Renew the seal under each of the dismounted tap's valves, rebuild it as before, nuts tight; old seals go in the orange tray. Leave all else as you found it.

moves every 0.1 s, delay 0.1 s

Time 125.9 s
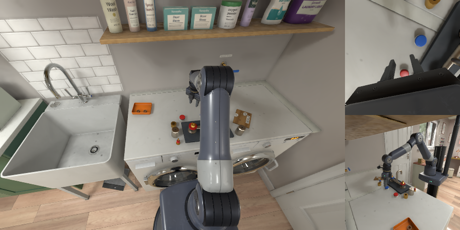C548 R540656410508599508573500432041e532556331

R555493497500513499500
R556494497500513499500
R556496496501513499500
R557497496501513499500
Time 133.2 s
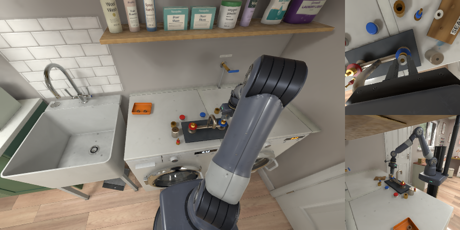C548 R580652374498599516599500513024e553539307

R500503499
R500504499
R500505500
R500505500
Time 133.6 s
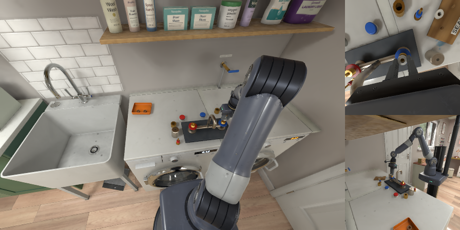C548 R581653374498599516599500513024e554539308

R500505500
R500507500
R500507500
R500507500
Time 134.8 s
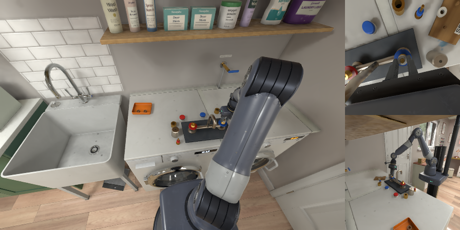C548 R581657375498599516599500513024e555541310

hold
hold
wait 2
R500500500500500500511
hold
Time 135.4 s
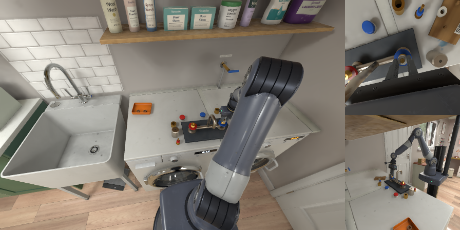C548 R581657374498599516599500513024e555541309

hold
hold
hold
R501493500
R503483501
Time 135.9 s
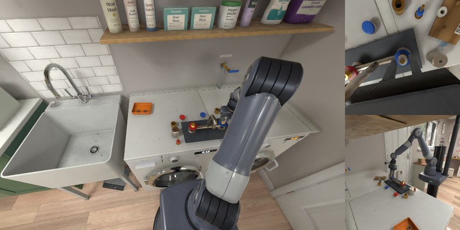C548 R581657374498599515599500513035e555541309

R509482506499500500500
R516490513498500500506
R525502520497500500500
R532511526496500500500
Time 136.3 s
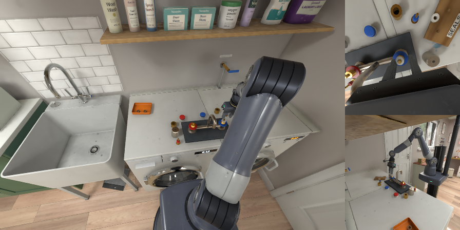C548 R585651377498599514599500513037e556541309

R535517529496500499500
R536521529496500499500
R535523527496500499500
R534525526496500499500
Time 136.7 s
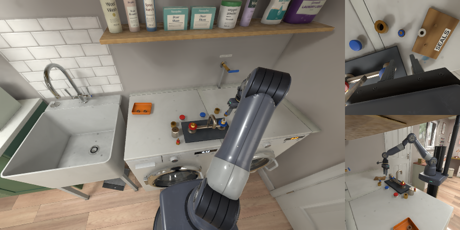C548 R599658389499600508599500513041e565555322

R531523524496500499500
R526519521497500499500
R518513515498500499500
R510506508
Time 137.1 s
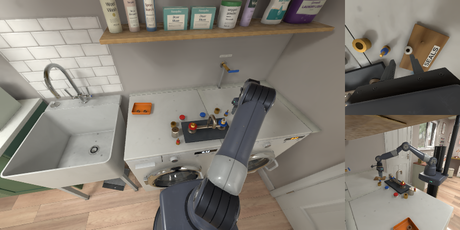C548 R613668400499600501599501513041e573576332

R504501503
hold
R500499499
hold
hold
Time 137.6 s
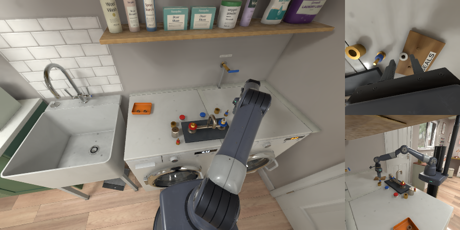C548 R616671402500600500599500513041e575582334

hold
hold
hold
R499499499
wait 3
R500505500
R501512500
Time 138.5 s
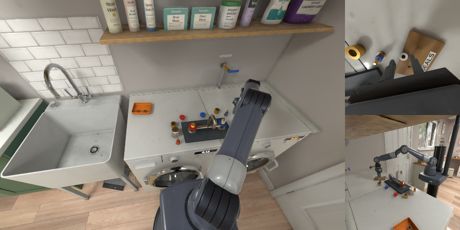C548 R615671402500600500599500513041e575581334

R501513499
R501510499
R500506499
R500503499
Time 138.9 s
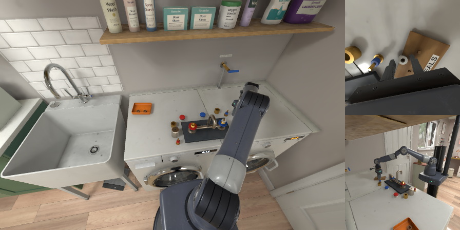C548 R616676402500600500599500513041e575584335

hold
R499499499500500500472
R499499499
hold
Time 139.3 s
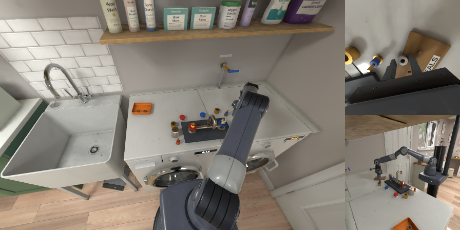C548 R616677402500600500599500513031e576585335

R500499499
hold
hold
hold
R498487498
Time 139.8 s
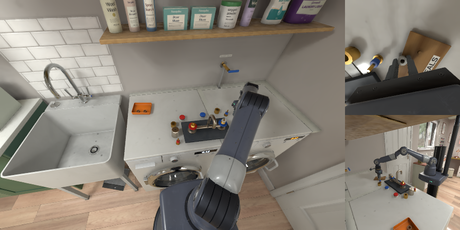C548 R616677402500600500599500513024e576585335

R495476498
R483474495
R470479492
R459483489
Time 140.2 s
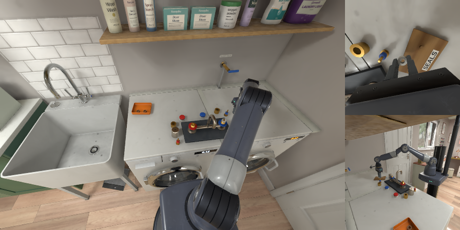C548 R611668401500600500599500513024e573578334

R453487488
R451489487
R450489487
R451489487
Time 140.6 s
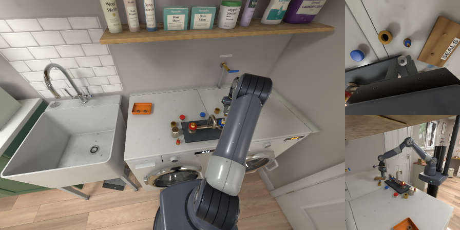C548 R591663396500600500599500513024e562563329

R451489487
R451489487
R451489486
R452489484
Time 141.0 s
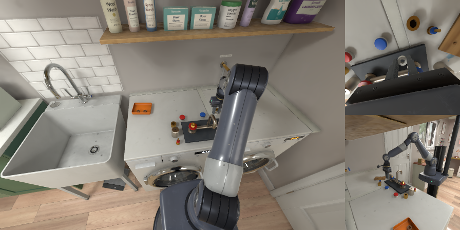C548 R569658391500600500599500513024e551552324

R452489482
R455489478
R457489474
R459490470
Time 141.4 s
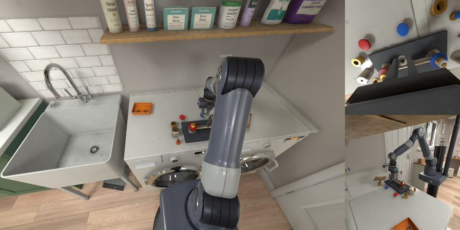C548 R549654383500600500599500513024e541544317

R463491468
R470495471
R476500476
R486504486
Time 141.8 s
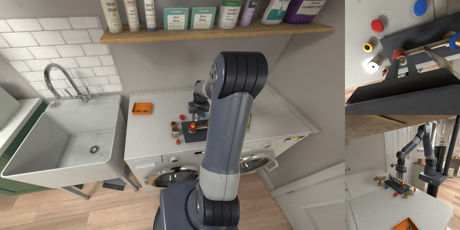C548 R534651370500600501599500513024e533536307

R495505495
R500503499
hold
hold
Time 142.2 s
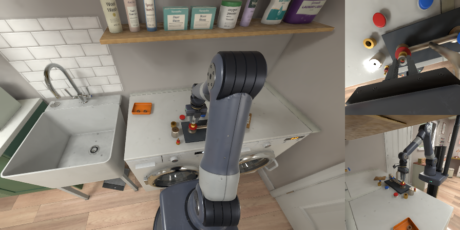C548 R532653368500600500599500513024e532535306

hold
R500500500
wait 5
R501500499
hold
hold
hold
R501501499
R501502499
R501504499
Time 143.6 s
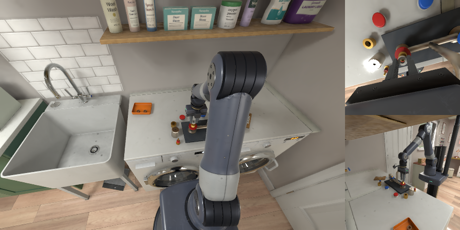C548 R532653368500600500599500513024e532536306

R501505500
R500505500
R500505500
R500506500
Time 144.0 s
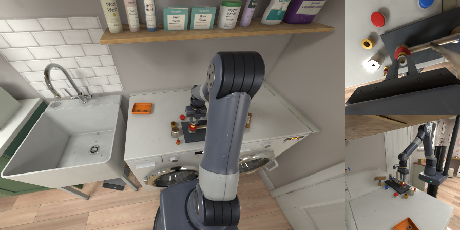C548 R532655368500600500599500513024e532536308

R500506500
R500506500
R500506500
R500507500
